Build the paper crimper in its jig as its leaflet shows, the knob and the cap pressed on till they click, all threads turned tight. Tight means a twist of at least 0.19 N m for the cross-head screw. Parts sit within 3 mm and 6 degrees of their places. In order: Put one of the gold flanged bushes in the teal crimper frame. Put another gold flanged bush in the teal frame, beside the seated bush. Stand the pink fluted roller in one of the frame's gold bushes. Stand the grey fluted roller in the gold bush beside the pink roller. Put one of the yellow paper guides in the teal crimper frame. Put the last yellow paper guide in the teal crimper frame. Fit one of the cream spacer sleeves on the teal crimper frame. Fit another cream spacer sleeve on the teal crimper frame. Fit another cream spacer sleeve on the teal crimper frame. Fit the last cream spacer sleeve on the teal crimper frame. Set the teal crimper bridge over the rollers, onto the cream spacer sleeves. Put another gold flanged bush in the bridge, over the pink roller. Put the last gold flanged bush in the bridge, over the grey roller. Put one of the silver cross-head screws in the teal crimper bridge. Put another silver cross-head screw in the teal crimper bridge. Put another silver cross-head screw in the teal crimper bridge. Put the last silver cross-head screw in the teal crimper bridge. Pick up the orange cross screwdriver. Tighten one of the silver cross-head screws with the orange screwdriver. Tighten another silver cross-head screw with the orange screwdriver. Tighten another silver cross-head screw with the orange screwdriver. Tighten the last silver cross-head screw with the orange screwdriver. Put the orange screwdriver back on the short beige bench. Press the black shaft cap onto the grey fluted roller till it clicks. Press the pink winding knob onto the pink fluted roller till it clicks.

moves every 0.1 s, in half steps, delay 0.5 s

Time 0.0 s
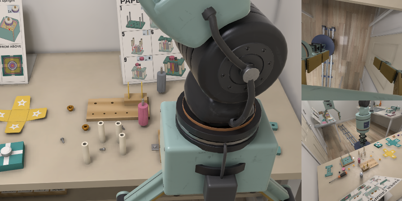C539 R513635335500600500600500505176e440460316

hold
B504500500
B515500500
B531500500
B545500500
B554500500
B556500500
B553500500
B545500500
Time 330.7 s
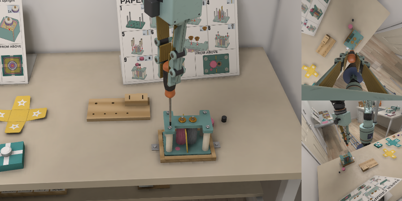C539 R506645457500600500565500424030e426508388

R502500497500414500500
R504500498500414500500
R504498498500416500500
R504500500500416500500
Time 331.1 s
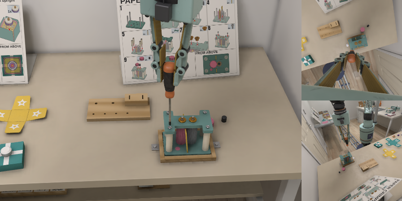C539 R506645456500600500597500476030e426508387

R503504499500422500500
R503512499500438500500
R502516501501472498500
R499514502501524498500
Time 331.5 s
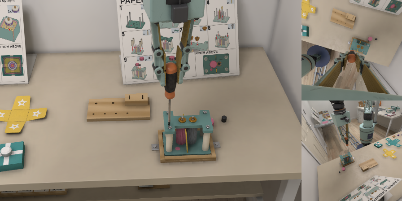C539 R507645456500600500593500537030e427508387

R496514502498566499500
R496514502498584499500
R496514502500586500500
R497514501500586500500
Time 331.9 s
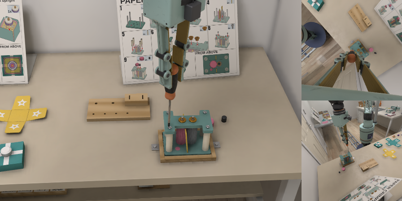C539 R508646456500600500564500577030e427509387

R497514501500586500500
R496514502500586500500
R496514502500586500500
R498514503500586500500
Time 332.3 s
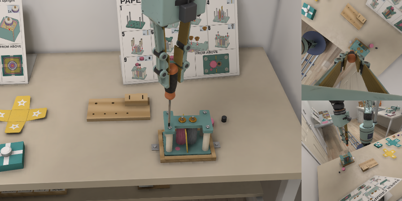C539 R507646456500600499591500542030e427509388

R499514502502586501500
R501514503501588503500
R501514503502588501500
R500514504501586503500
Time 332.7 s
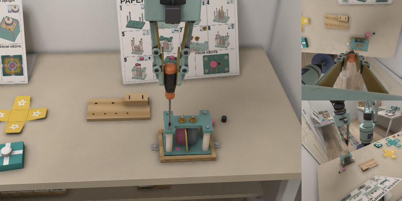C539 R506646457501600500599499483030e426508388

R498514503502586501500
R501514503502586501500
R501514503502586501500
R503514502502586501500
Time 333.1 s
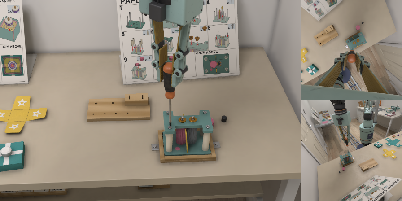C539 R506646457501600500571499430030e426509388

R503514502502586501500
R503514502502586501500
R503514502502586501500
R504514500502588501500
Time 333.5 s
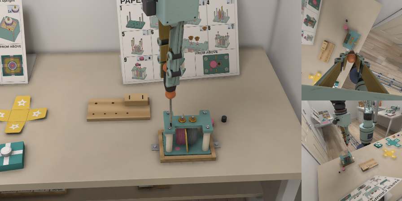C539 R506646458501600499519499402030e426509389

R505516499502588501500
R505516499502590501500
R504516498500590500500
R503516499500590500500
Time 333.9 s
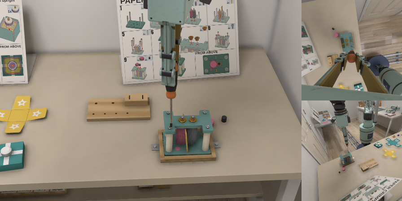C539 R507646459500600499460499408030e427509389

R502516497500590500500
R502516497500590500500
R502516497500590500500
R500516496500588500500
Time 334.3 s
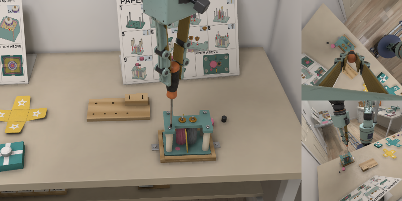C539 R508646458500600500414500449030e428510389

R500516496500590500500
R500516496502572501500
R501516498502538501500
R500516500
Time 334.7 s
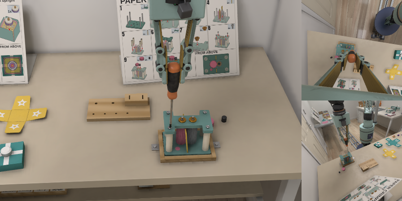C539 R509646458500600500400501509030e428510389

hold
hold
R499504502
R501496503500494500500
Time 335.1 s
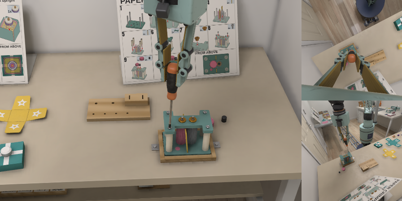C539 R509646457501600500419501559030e428510388

R500494504500466500500
R500494504500436500500
R498498503500418500500
R496500502499414502500
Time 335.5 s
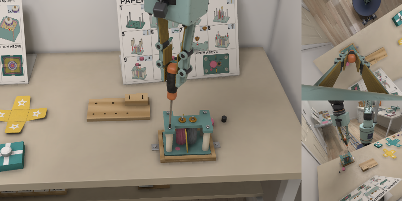C539 R509646457501600500420501560030e428510388

R496500502500414500500
R496500502500416500500
R495500501500416500500
R495500501500416500500
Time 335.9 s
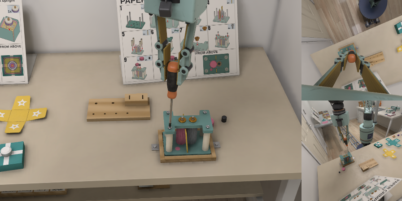C539 R509645458501600500405501533030e428510389

R496498500499414502500
R497498498499414502500
R498500499499416502500
R497500498500416500500
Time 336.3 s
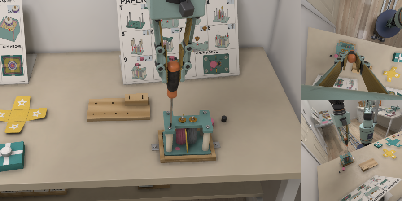C539 R508645459501600500404501472030e427509389

R497500498500416500500
R495500497500414500500
R497500498500414500500
R498500496500416500500
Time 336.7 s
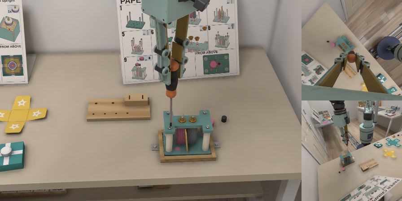C539 R507645459500600500438500421030e427509389

R500498496500416500500
R500500496500414500500
R499500495499414502500
R500500496500414500500
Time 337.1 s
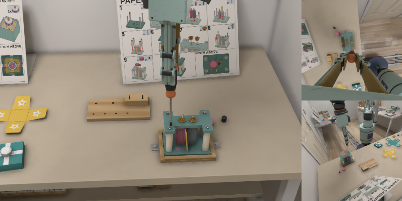C539 R506645458500600500495500400030e426509388

R500500496500416500500
R500500496500416500500
R502500497500414500500
R504500498500414500500
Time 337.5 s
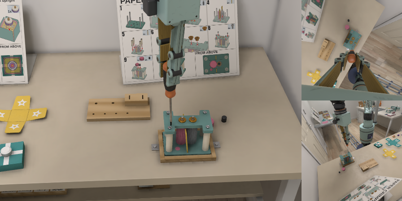C539 R506645457500600500553500415030e426508388

R504500498500414500500
R504500498500416500500
R504500498500416500500
R503500499500414500500
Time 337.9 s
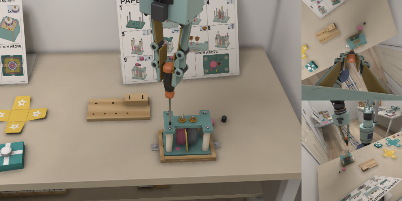C539 R506645456500600500592500461030e426508387

R504500500500414500500
R504502500498422499500
R503512499500440500500
R500516500501472498500
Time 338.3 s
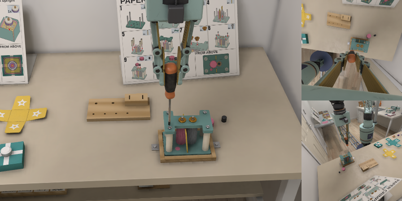C539 R507645456500600500598500521030e427508387

R497514501501524498500
R496514502500566500500
R496514502500584500500
R496514502500586500500
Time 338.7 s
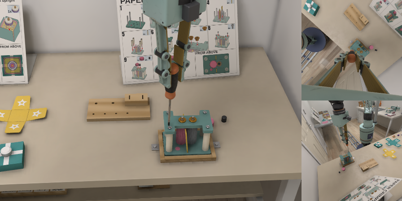C539 R508646456500600499570501572030e427509388

R495514501500586500500
R496514502500586500500
R496514502500586500500
R496514502499586502500
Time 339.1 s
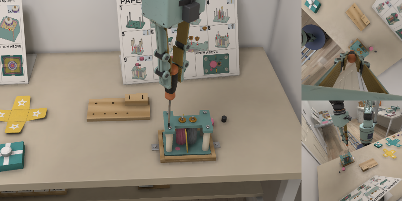C539 R507646456500600500583500555029e427509387

R499514502501586503500
R499514502501586503500
R498514503501588503500
R498514503502586501500
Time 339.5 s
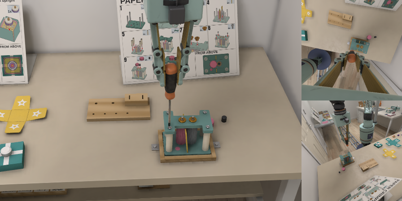C539 R507646456501600500600499498029e426508387

R498514503502586501500
R501514503502586501500
R502514504502586501500
R502514504502586501500
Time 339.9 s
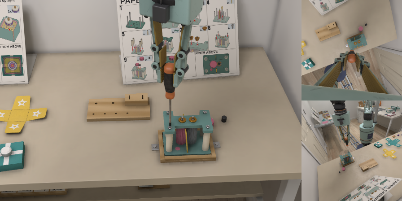C539 R506646457501600500581499442029e426509388

R503514502502588501500
R503514502502588501500
R503514502501586498500
R503514502501586498500
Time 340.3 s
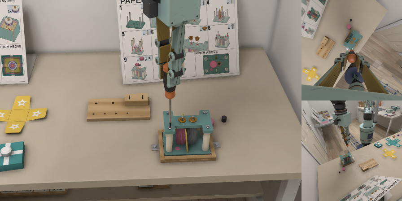C539 R506646458501600499534499406029e427509389

R504514500500588500500
R505514499500588500500
R505514499500590500500
R504516498501590498500
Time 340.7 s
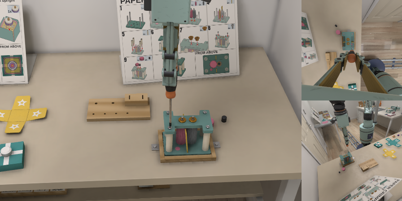C539 R507646458500600500474500403029e427509389

R504516498500590500500
R504516498500590500500
R504516498498590499500
R504516498498590499500
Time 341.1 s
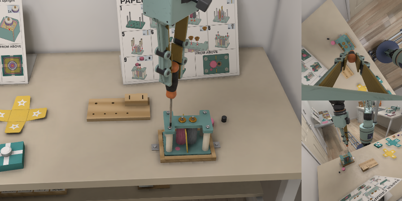C539 R507646459500600500424500435029e428510389

R503516495498590499500
R503516495498590499500
R501516494498572499500
R500516496498538499500
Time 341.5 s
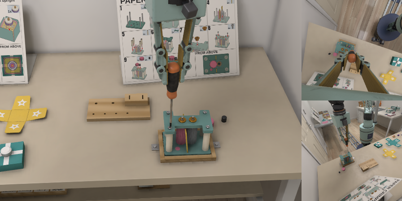C539 R508646458500600500400500493029e428510389

hold
hold
hold
R499508502
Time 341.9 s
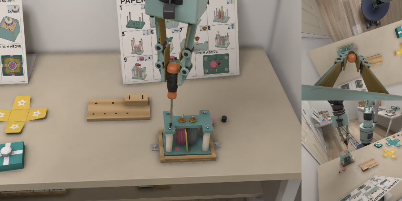C539 R509646458500600501415499552029e428510388

R500500504498496499500
R497498505498466499500
R497498505500436500500
R496498502500418500500
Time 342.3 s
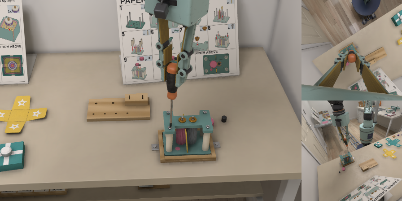C539 R509646458500600501420499559029e428510388

R497500501500414500500
R495500501500416500500
R495500501500416500500
R496498500500414500500
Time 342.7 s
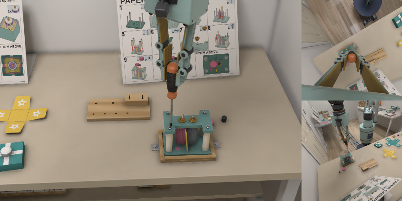C539 R508646458500600500411500546029e428510389

R497498498500414500500
R497500498499416502500
R497500498499416502500
R497500498500414500500
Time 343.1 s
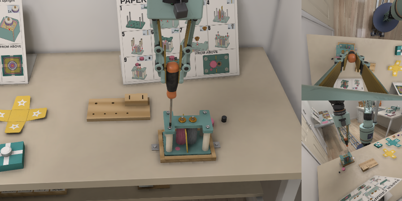C539 R508646459500600500401500487029e427510389

R497498498500414500500
R497500498500416500500
R498500496500416500500
R499500495500414500500
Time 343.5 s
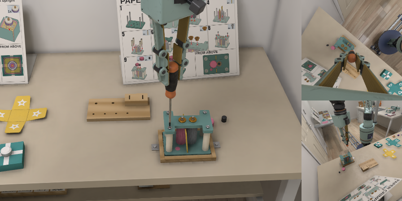C539 R507646459500600500426500432029e427509389

R499498495500414500500
R500500496499416502500
R500500496499416502500
R500502496500416500500
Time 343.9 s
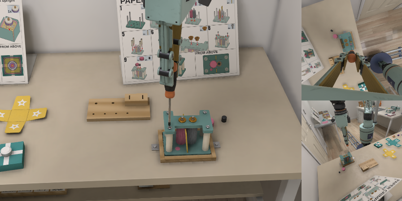C539 R506646458500600500479500402029e426509388

R500500496500414500500
R502500497500414500500
R504500498500414500500
R504500498500416500500
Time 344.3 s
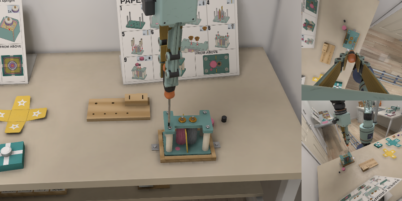C539 R506646457500600500539500408029e426509388

R504498498500416500500
R504500498500416500500
R504500498500414500500
R505500499501414498500
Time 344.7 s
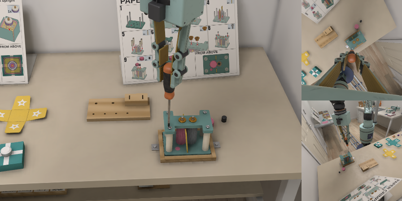C539 R506646456500600500585500448029e427509387

R504498500501414498500
R503500502500416500500
R503502502500422500500
R503510502500440500500
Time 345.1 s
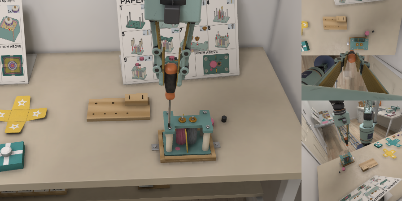C539 R507646456500600500600500506029e427509387

R502510501500472500500
R498508499500524500500
R496508500500566500500
R496508500500584500500
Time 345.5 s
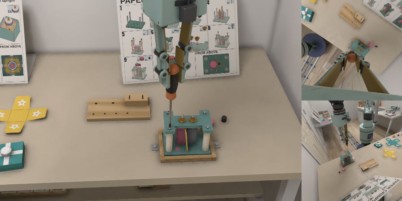C539 R508646456500600500578500563029e427509387

R496508500500586500500
R496506500499586502500
R496506500500586500500
R496508502499590502500
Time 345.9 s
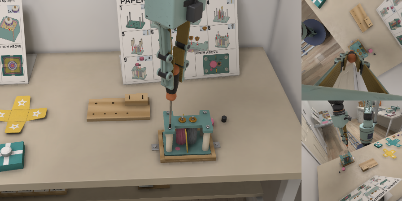C539 R508646456500600500574500567029e427509387

R495508501499592502500
R496508502499592502500
R495510501499590502488
R496508502501590503500
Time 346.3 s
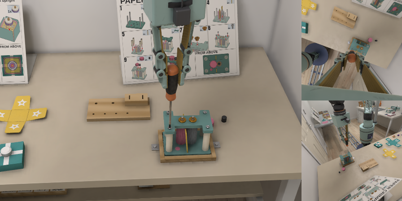C539 R507647456501600500599499516031e427509387

R499508502501590503500
R499508502502590501500
R498508503502590501500
R498508503502590501500
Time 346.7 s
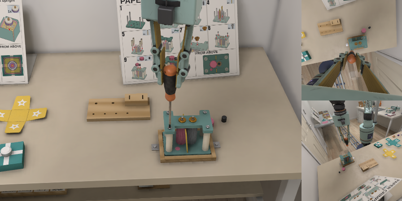C539 R507647456501600500590499457033e426509388

R501508503502590501500
R501508503502590501500
R501508503502590501500
R502508504502588501500
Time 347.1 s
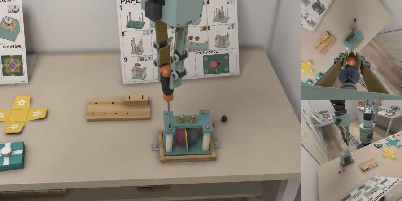C539 R506646457501600499549499413031e426509388

R505508503503590499500
R505506503501590498500
R505506503501588498500
R503506502501588498500
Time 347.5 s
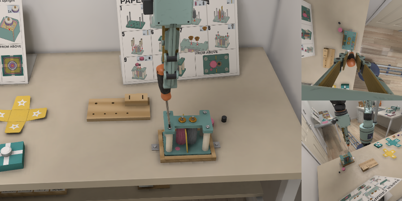C539 R506647458500600499491499400033e427509389

R504506500501588498500
R505506499501588498500
R504500500501572498500
R503500499501538498500
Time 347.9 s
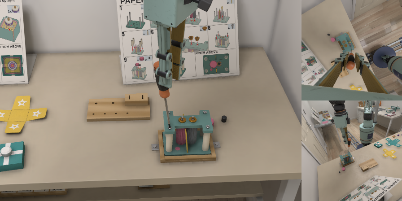C539 R507647458499600499436499423026e428510389

R500500500500510500500
hold
hold
R499500497
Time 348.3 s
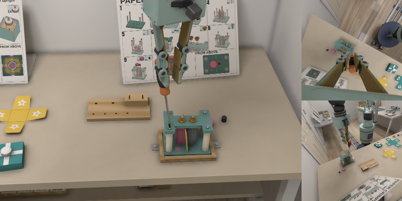C539 R508648458500600500403500475021e428510389

R501500494498498499539
R501498494492488498500
R502496497484478495500
R503496499481476496500
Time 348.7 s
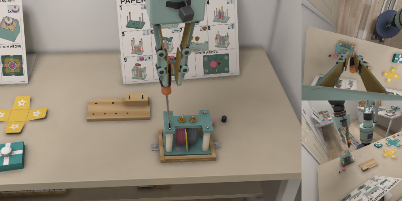C539 R508648458500600500401500485021e428510389

R502496501481478496500
R502496501484480495500
R501496503485480494500
R500496500487480495500
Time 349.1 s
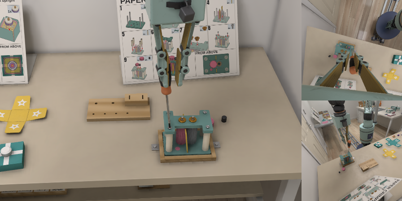C539 R508647457501600497402500479026e428510391

R499498502487482495500
R502498501490486494500
R502498501491488495500
hold
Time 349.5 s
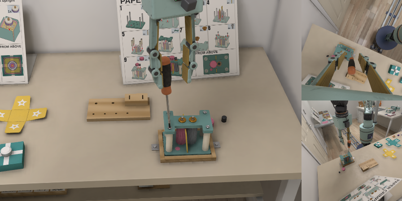C539 R508646458505599486407500465060e427512395

hold
hold
R497502505
R492504514
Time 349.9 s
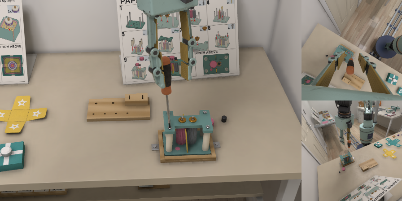C539 R509646458511597479411500454060e425513398

R485508521
R482510526
R480510530
R480508530
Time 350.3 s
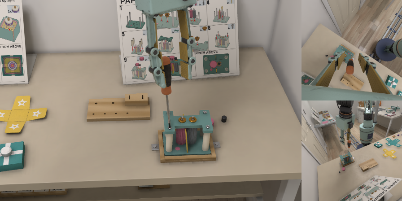C539 R508646458512597478412500452060e425513399

R483506525
R487504518500500500500
R494504510
hold
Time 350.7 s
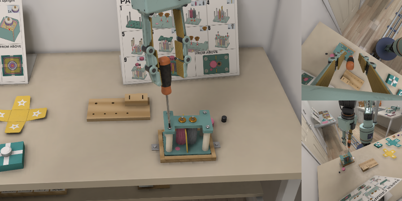C539 R505648463512597478412500452060e424514402

hold
R501498498502500501461
hold
R500500500500500500500
